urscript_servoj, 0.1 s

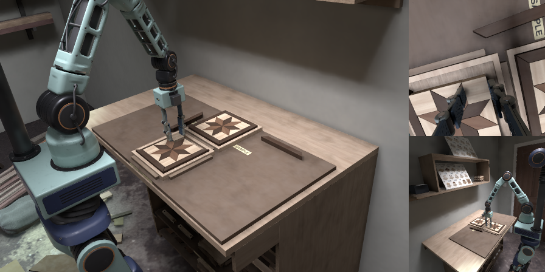R joints -6 29 9 123 -10 29 -66, 414 94 63, 0 -1 -100, 100 -2 0, 43. Torso joints 439. Base. Camera -188 -957 736, 49 71 -50, 78 -61 -10
servoj([-0.1016, 0.4981, 0.1637, 2.1529, -0.1707, 0.5084, -1.1550])
rq_move(175)
set_torso([0.439])
set_base([0.000, 0.000, 0.0000])

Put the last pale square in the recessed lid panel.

servoj([-0.0998, 0.4937, 0.1642, 2.1614, -0.1710, 0.4954, -1.1554])
rq_move(156)
